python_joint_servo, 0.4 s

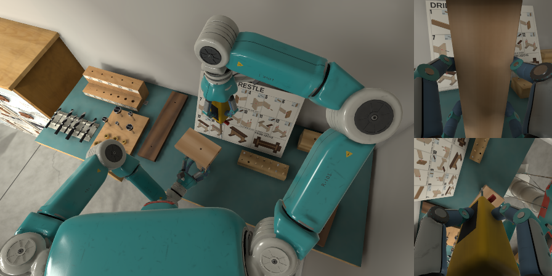R joints 121 62 -80 100 -52 101 113, 375 -180 492, -1 -1 -100, -69 72 0, 34, tips 0 -25 121, 24 0 122, 0 23 122, -24 0 121. L joints 79 -1 -129 100 -28 -95 -90, 370 -95 121, 79 -62 0, -44 -55 71, 79, tips 0 48 123, 45 0 122, 0 -45 122, -48 0 123. Torso joints 569. Base. Camera 28 -166 1025, 44 4 -90, -4 -100 -7
right.servo_j([2.114, 1.082, -1.395, 1.745, -0.916, 1.759, 1.970])
right.gripper.move(0.034)
right.move_thumb(0.000, -0.025, 0.121)
right.move_index(0.024, 0.000, 0.122)
right.move_middle(0.000, 0.023, 0.122)
right.move_ring(-0.024, 0.000, 0.121)
left.servo_j([1.380, -0.011, -2.252, 1.737, -0.492, -1.666, -1.562])
left.gripper.move(0.079)
left.move_thumb(0.000, 0.048, 0.123)
left.move_index(0.045, 0.000, 0.122)
left.move_middle(0.000, -0.045, 0.122)
left.move_ring(-0.048, 0.000, 0.123)
torso.move(0.569)
base.move(0.000, 0.000, 0.000)

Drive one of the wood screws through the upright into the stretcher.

right.servo_j([2.158, 0.910, -1.398, 1.726, -0.888, 1.680, 2.110])
right.gripper.move(0.020)
right.move_thumb(0.000, 0.014, 0.092)
right.move_index(-0.024, 0.001, 0.074)
right.move_middle(0.001, -0.025, 0.073)
right.move_ring(0.023, 0.000, 0.073)
left.servo_j([1.379, -0.013, -2.252, 1.735, -0.491, -1.666, -1.563])
left.gripper.move(0.064)
left.move_thumb(0.000, 0.007, 0.110)
left.move_index(-0.014, -0.007, 0.083)
left.move_middle(0.008, 0.015, 0.083)
left.move_ring(0.005, -0.007, 0.097)
base.move(0.000, 0.000, -0.001)
